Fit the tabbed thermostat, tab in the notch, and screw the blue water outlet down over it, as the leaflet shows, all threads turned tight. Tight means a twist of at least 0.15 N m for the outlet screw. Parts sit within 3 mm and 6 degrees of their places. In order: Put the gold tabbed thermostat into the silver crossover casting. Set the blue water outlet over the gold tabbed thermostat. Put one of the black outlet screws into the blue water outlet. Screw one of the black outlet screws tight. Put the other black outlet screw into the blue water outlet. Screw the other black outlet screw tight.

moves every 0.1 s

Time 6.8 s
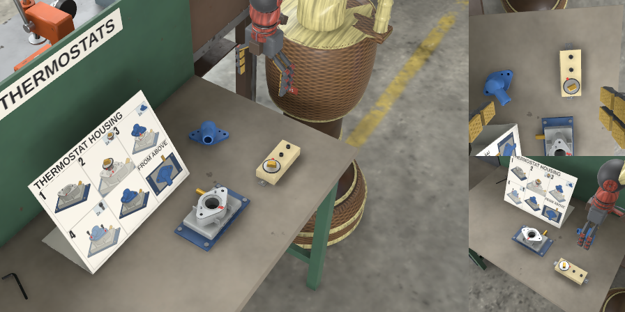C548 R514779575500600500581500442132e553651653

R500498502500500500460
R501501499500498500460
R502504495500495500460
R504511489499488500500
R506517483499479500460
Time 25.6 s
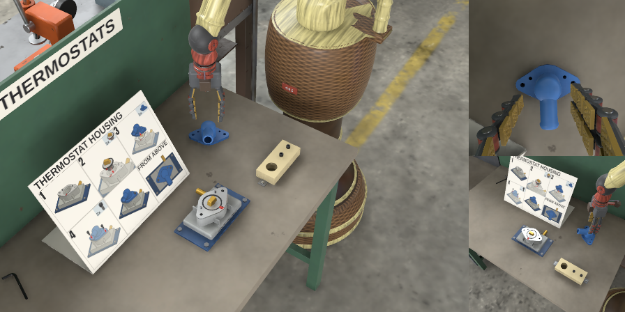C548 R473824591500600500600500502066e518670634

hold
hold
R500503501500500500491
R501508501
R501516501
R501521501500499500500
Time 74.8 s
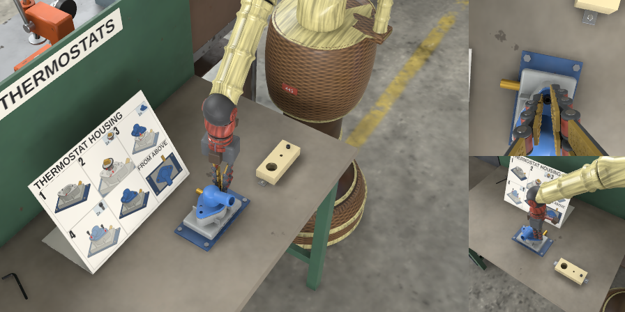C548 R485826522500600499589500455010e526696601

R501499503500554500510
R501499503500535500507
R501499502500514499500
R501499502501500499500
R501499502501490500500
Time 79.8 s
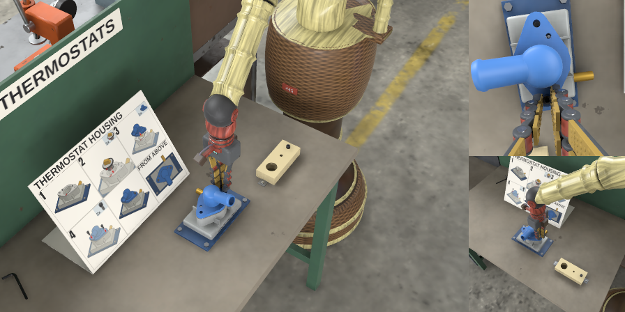C548 R486826522500600500424500566010e526697600

R500498501499546500500
R500498501500556500500
R500498501500555500500
R500498501500546500500
R500498502500535500500
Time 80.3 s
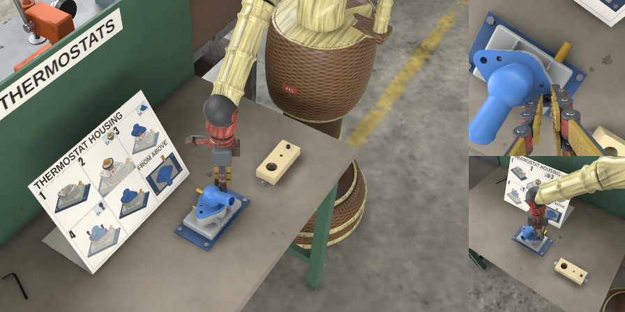C548 R486826522500600500505500600010e526697600

R499498502500530500500
R499498502500529500500
R499498502499529500500
R499498502499527500500
R500498502500517500500
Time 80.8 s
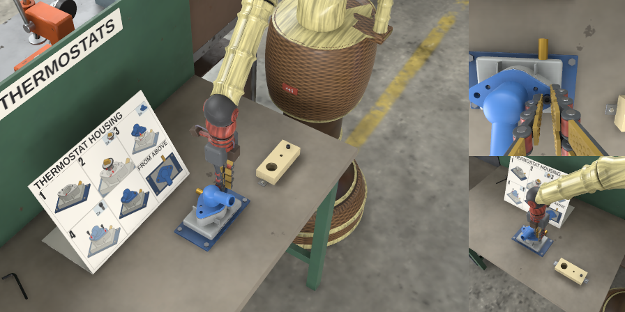C548 R486826522500600499553501585010e526697601

hold
hold
hold
R500498503500509500500
R500498503500517500500
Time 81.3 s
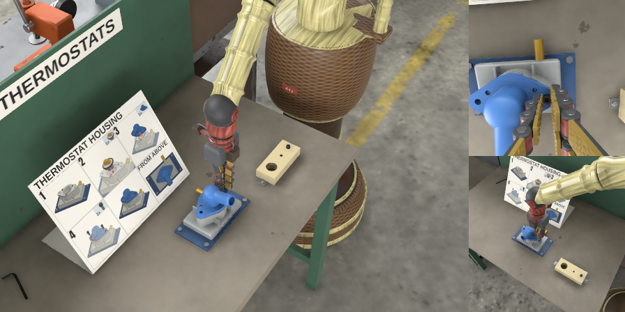C548 R486826522500600500561500579010e526697601

R499498503500521500500
R500498503500520499500
R500498503500513499500
hold
R500498503501501500500
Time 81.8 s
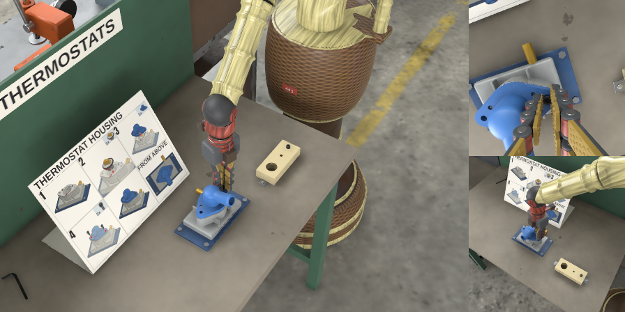C548 R486826522500600499577500563010e526697601

hold
hold
R501498503500509500500
R501498503500517500500
R501498503500521500500
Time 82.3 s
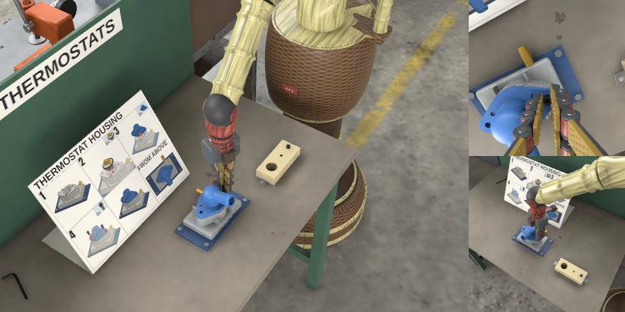C548 R485826522500600499584500554010e526697601

R501498502501520500500
R501498502501513500500
R501499502500506499500
hold
Re497502494
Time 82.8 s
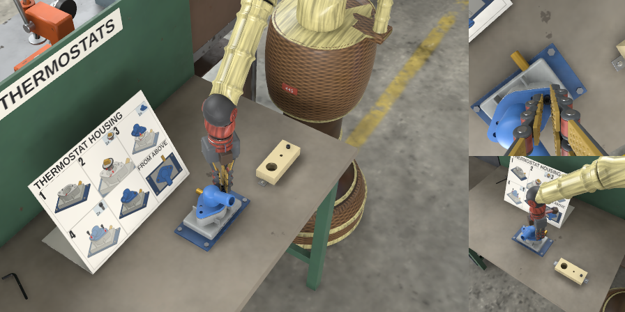C548 R485826522500600499593500536010e526697601

hold
hold
R501499502500508500500
R501499503500517500500
R501499503500521500500
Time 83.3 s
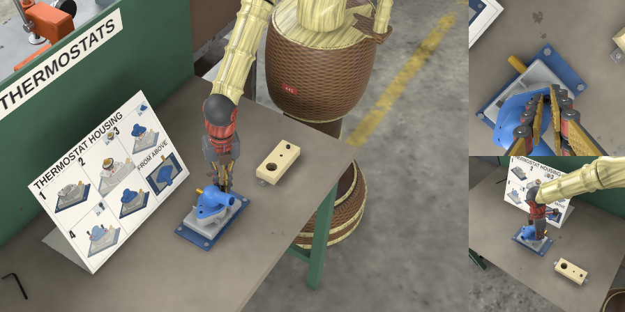C548 R485826522500600499597500525010e526696601

R501499503500520499500
R501499502501513499500
R501499503501506500500
R501499503500501500500
hold
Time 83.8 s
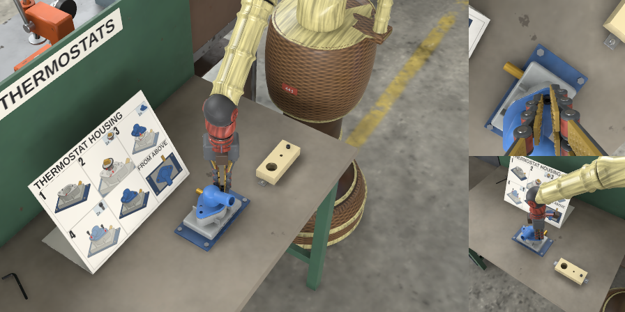C548 R485826522500600500600500505009e526696601

hold
R501499503501508500500
R501499503501517500500
R501499503500521499500
R501499502500520499500
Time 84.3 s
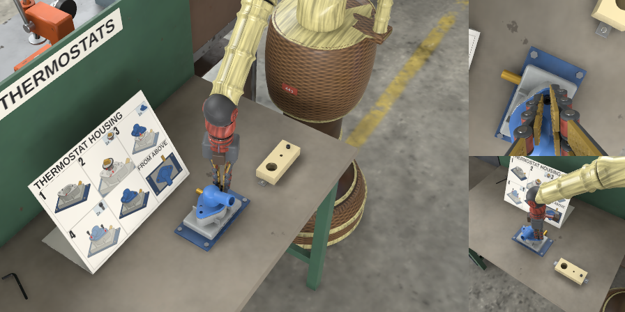C548 R485826522500600500599500483009e526696601

R501499502500514499500
hold
hold
R501499502500509500500
R501499502500518500500
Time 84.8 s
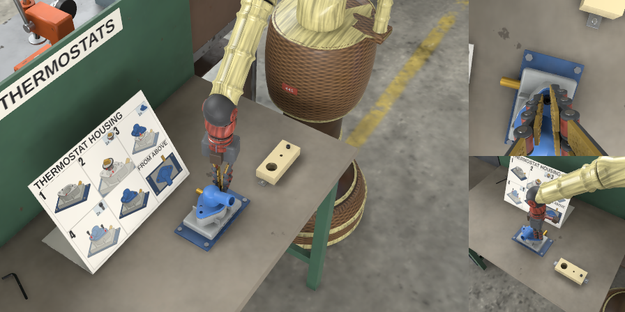C548 R485826522500600500594500467009e526696600

R501499502500522500500
R501499502500521500500
R501499502500513499500
R500499502500505499500
hold
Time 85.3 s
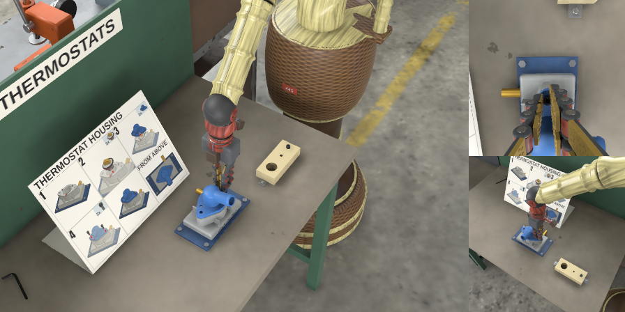C548 R486826522500600500584500446010e526696600

hold
R500499502500505500500
R500499502500510500500
R500499502500513500500
R500499501500512500500
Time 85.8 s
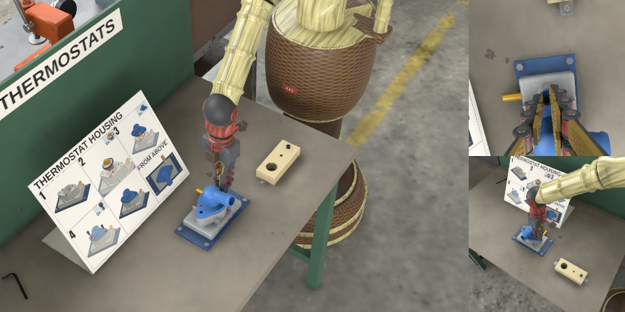C548 R486826523500600500576500435011e526696600

R500499501500507500500
hold
hold
R500498501500501500510
R500498501499502500507
hold
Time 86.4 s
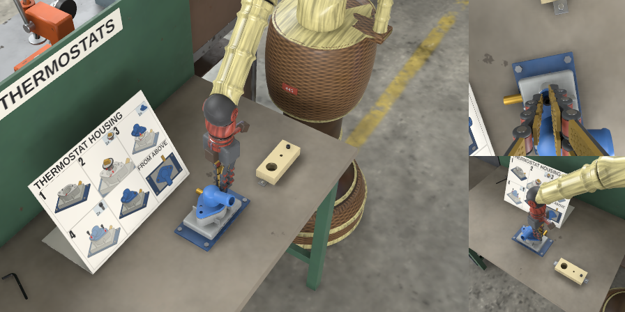C548 R486826523500600500573500431011e526696600

hold
R499498501500500500500
hold
hold
hold
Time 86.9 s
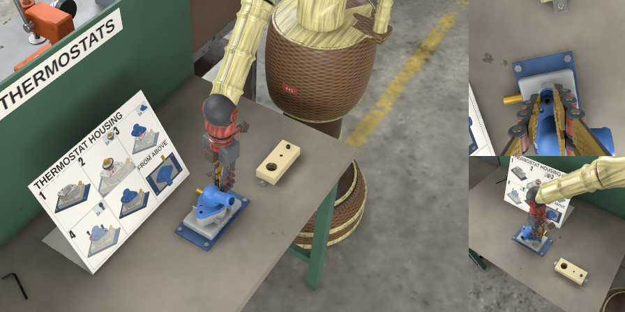C548 R486826522500600500573500431018e526696600

R500492502
R500485502
R500474501
R501467503500500500504
R507461509500499500500
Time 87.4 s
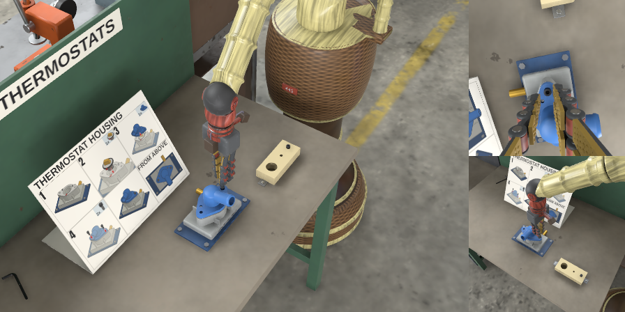C548 R486817523500600500573500431018e528691603

R516461517500498500500
R527472528500497500500
R536486537501496499500
R540497542501496499500
R540498541501495500500
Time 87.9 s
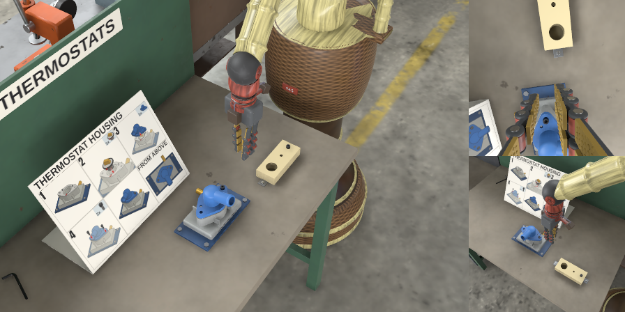C548 R502806539500600499577500436022e537675616

R540499542501495500500
R540500542501494499500
R540503542500494499500
R539508541500494499500
R538516539501495499500
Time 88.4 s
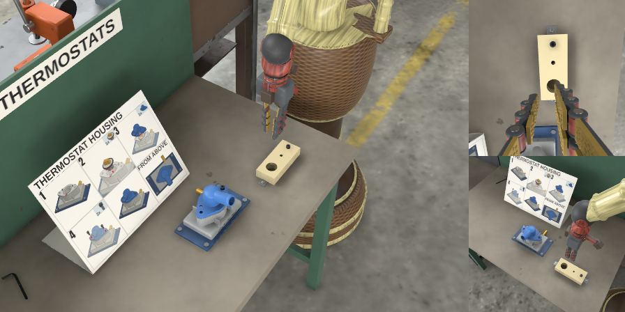C548 R523809560499600499583500445022e548665630

R534524535501495499500
R527533528501495499500
R521538522501496499500
R513536515500497499500
R506530508
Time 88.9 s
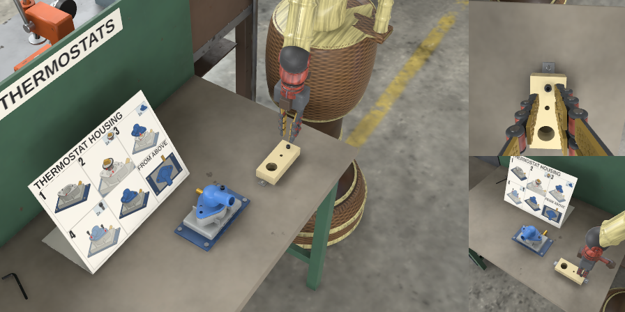C548 R534825571500600500587500450022e551669628

R502521504499499500500
R501513502500499500500
R500505501
hold
hold
R500498502
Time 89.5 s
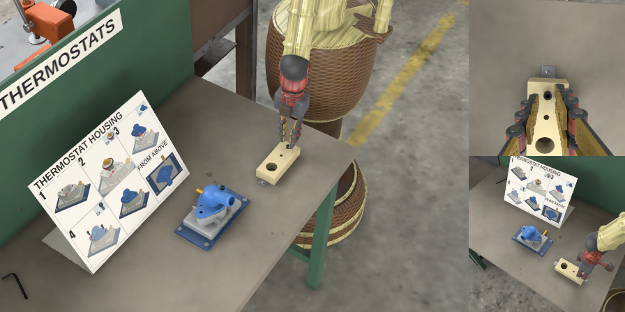C548 R535832572500600500587500451022e550673624

R500499502500500500497
R500504501
R500508500499499500500
R500510500
R500509502500500500481
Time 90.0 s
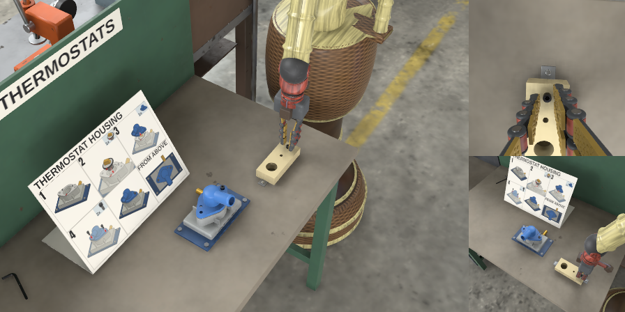C548 R535836572500600500588500452019e550675622

R500505502
hold
hold
R500493501
R500486501
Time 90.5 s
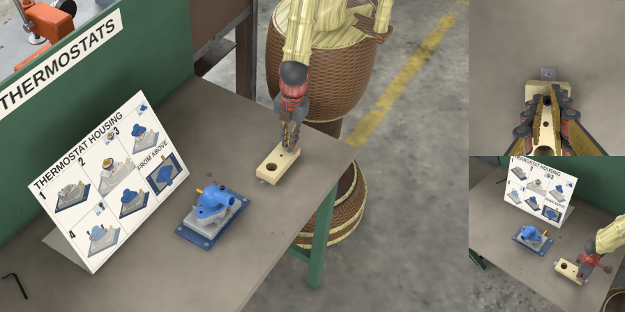C548 R535837572500600500588500452011e550675621

R499477501
R499469501
R497459499500499500500
R494451495500498500500
R489449490501498500500
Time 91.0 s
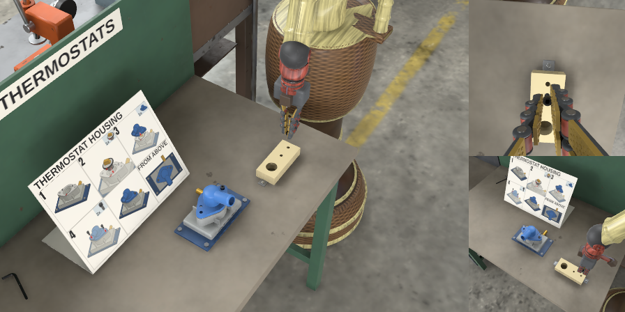C548 R534819571500600499588500453010e552666632

R483451483501497500500
R475460473501497500500
R468470466500497500500
R464484462500496500500
R462493460500496500500
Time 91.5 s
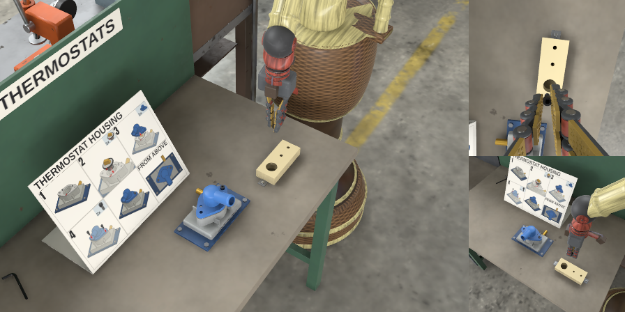C548 R523802558500600500591500458010e548664631

R462497460500496500500
R461498460499496501500
R462498460499496501500
R462498461499496501500
R462498460499496501500
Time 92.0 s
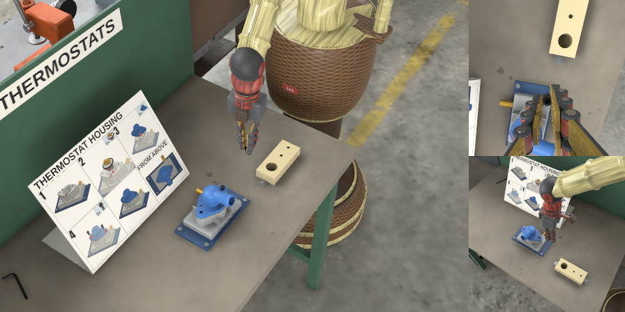C548 R501801534501600501594499465010e537675615

R462498460499496501500
R462498460499497501500
R462499460499497501500
R462503460498497501500
R464508462498497501500
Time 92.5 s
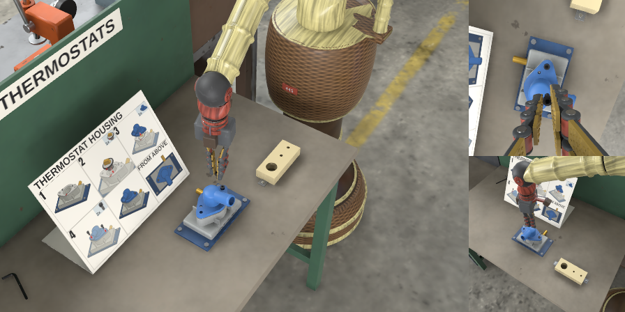C548 R481802512501600501596500471010e526694600

R470520470499498501500
R479529478499498501500
R489532489
R497526498
R501518503
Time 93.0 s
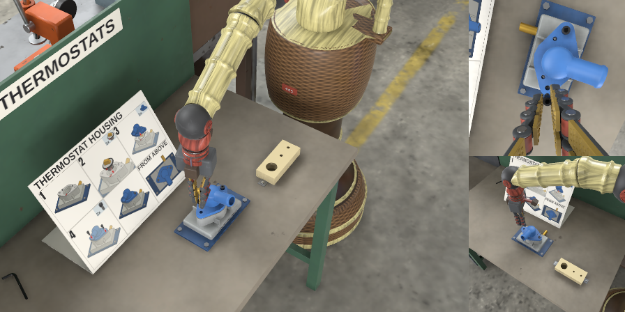C548 R471815501500600501597500474010e520713591

R501511503
R500505502
hold
hold
hold
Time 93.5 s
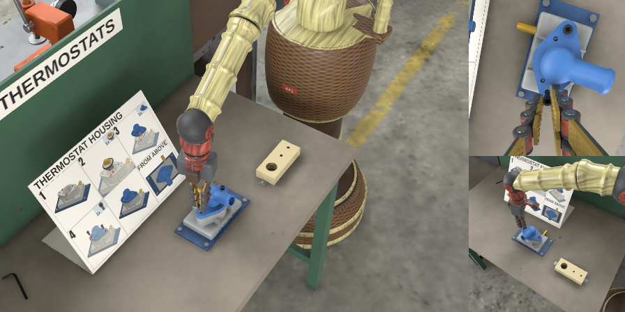C548 R471819502500600500597500474010e519715590

R500500502
R500503502
R500506502
R500506502
R500505502
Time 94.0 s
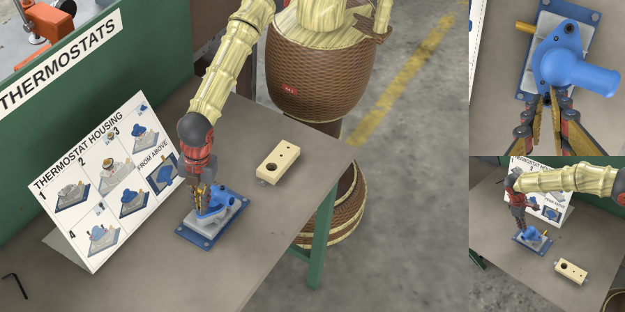C548 R471822502500600500597500474010e519716590

R500504502
R500504502
R501504502500503500500
R501502502499520500500
R501500502499539499500
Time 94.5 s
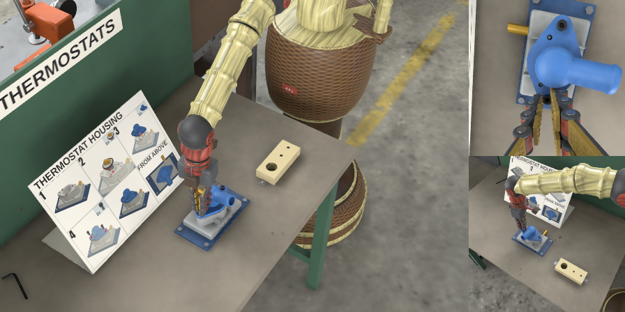C548 R471824502499600500593500464010e519717590

R501500502500549499500
R501500502500551499500
R501500502500551500500
R501500502499551500500
R501500502499551500500
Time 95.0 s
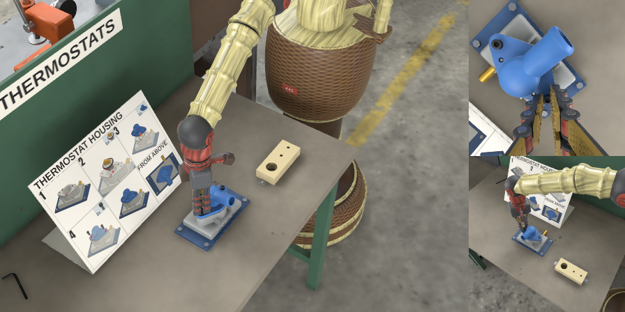C548 R472824502500600500529500404010e519717590

R501500502499551500500
R501500502499551499500
R501500501499551499500
R501500501500551500500
R501500501500551500500
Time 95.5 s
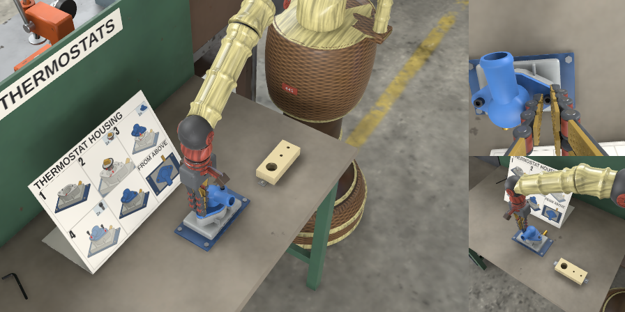C548 R472824502500600500434500425010e519717589

R501500501499551500500
R501499501499551500500
R500499501499551500500
R500499501499548500500
R500499501499530500500
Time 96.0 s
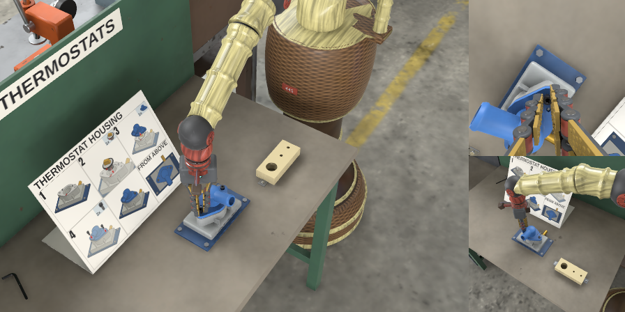C548 R472824502500600500400500502010e519717590

R500499502500512500500
hold
hold
R500499502500500500510
R500499502500500500507
R500499502500497500500
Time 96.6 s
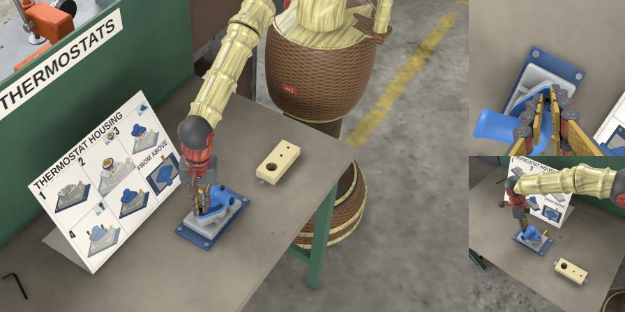C548 R472824502500600500400500507011e519717589

R500499502500490500500
R500498502500472500500
R500497502500454500500
R500497502500445500500
R500498502500443500500
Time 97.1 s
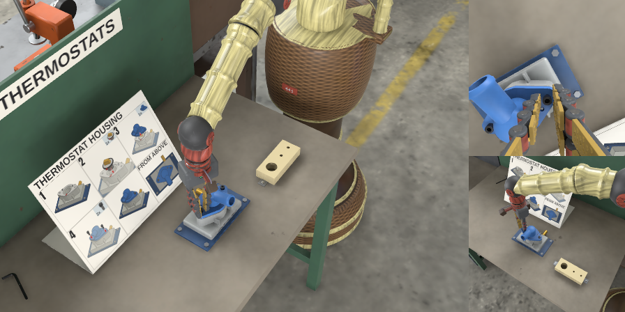C548 R472824502500600500418500443017e519717589

R500498502500443500500
R500498502500443500500
R500498502500443500500
R500498502500443500500
R500498502500443500500
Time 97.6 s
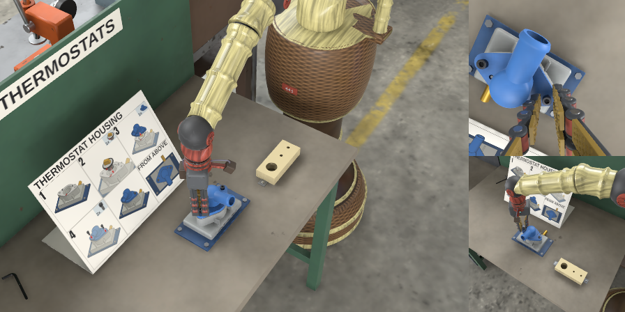C548 R472825502500600500507500400017e519717590

R500498502500443500500
R500498502501443500500
R500498502501443500483
R500498501500443500500
R499498502500447500500
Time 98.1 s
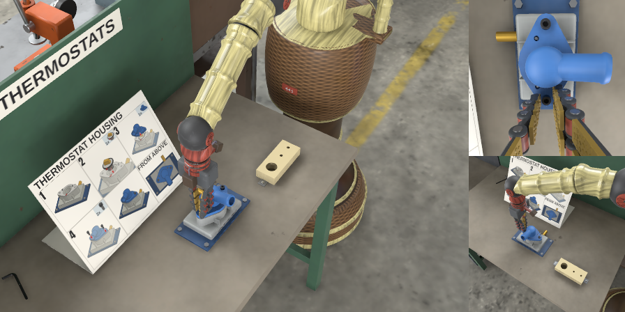C548 R472825502500600500584500446017e519718589

R499498502500469500500
R500498502500496500500
R501498502499525500500
R501498502499545500500
R501498502500555500500
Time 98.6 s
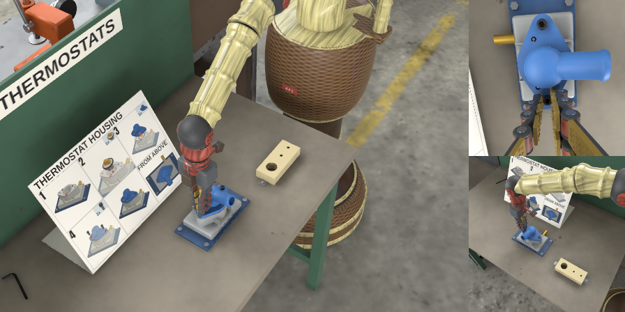C548 R471825502500600500575500433010e519717590

R501498502500557500500
R501498502499557500500
R501498502499557500500
R501498501499557500500
R501498501500557499500
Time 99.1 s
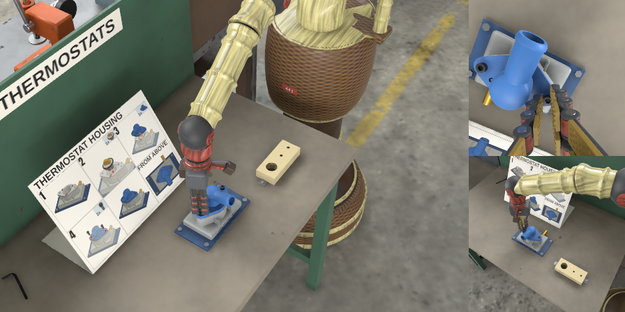C548 R472825502500600500491500400010e519717590

R501498501499557499500
R500498501499557500500
R500498501499557500500
R500498501500557500500
R500498501500557500500
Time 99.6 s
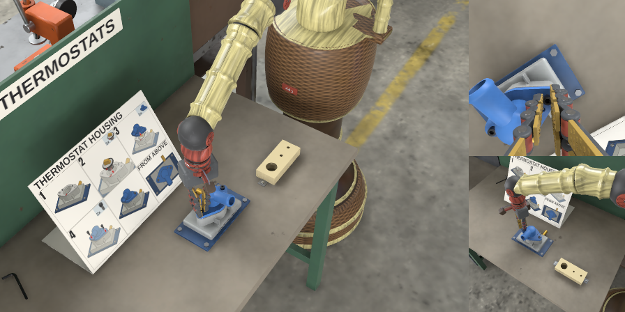C548 R472825502500600500406500466010e519718589

R500498501499554500510
R500498502499535500507
hold
R500498502500499500500
R500499502500491500500
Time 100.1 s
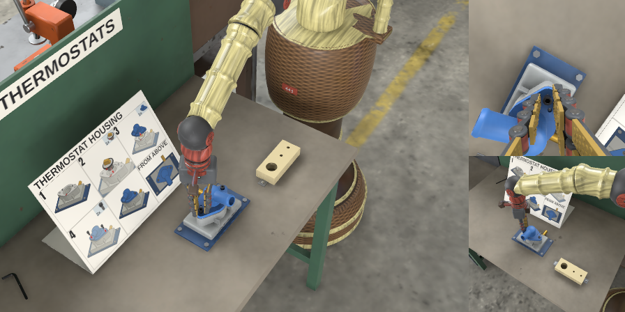C548 R472825502500600500400500504017e519717590

R500498502500472500500
R500498502500454500500
R500498502500445500500
R500498502500443500500
R500498502500443500500
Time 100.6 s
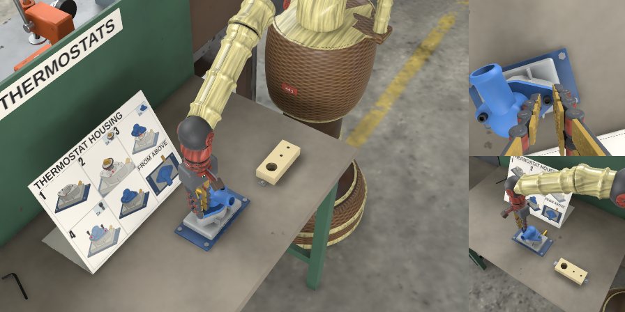C548 R472825502500600500432500427017e519718589

R500498502500443500500
R500498502500443500500
R500498502500443500500
R500498502500443500500
R500498502500443500500
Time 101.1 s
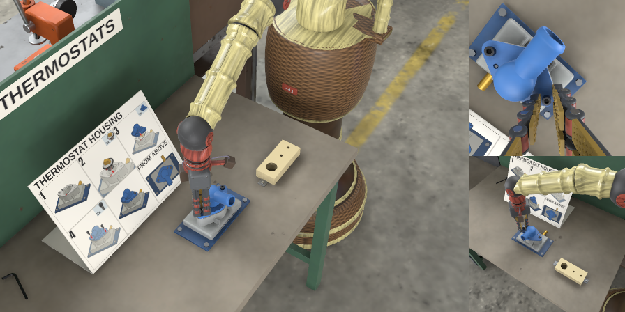C548 R472825502500600500528500404017e519718589

R500498502500443500500
R500498502500443500483
R499498502500443500500
R499498502500447500500
R500498502500466500500
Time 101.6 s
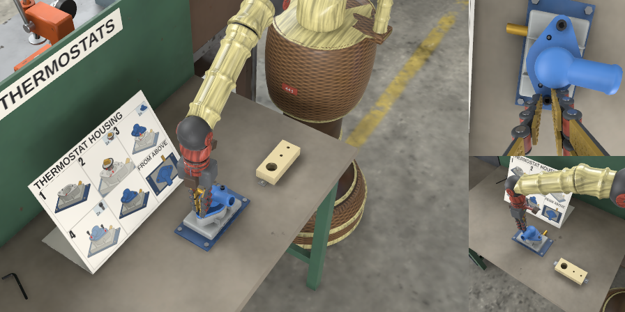C548 R471825502501600500595499470011e519718589

R500498502500487501500
hold
R500498502500500500500
hold
hold
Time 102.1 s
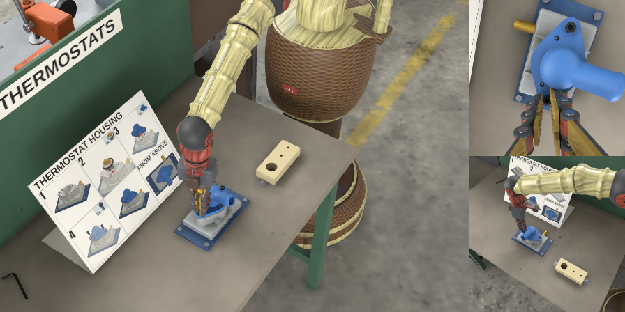C548 R471825502500600500597500474009e519718589

R501498502499523500500
R501498502499546500500
R501498502500557500500
R501498502500558500500
R501498502499558500500
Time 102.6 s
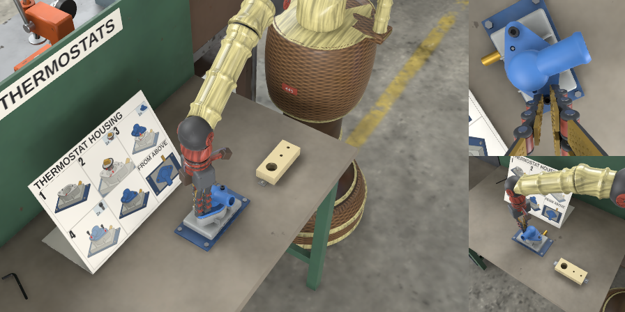C548 R472825502500600500545500411009e519718589

R501498502499557500500
R501498502499557499500
R501498502499558499500
R501498502499558500500
R501498501500558500500
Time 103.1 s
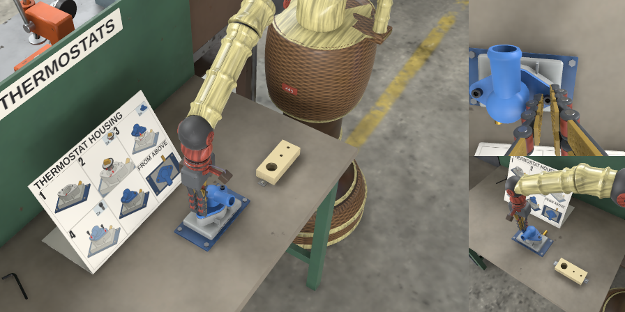C548 R472825502500600500455500411009e519717590

R501498501500557500500
R501498501499557500500
R501498501499558500500
R500498501499554500510
R500498501499535500508
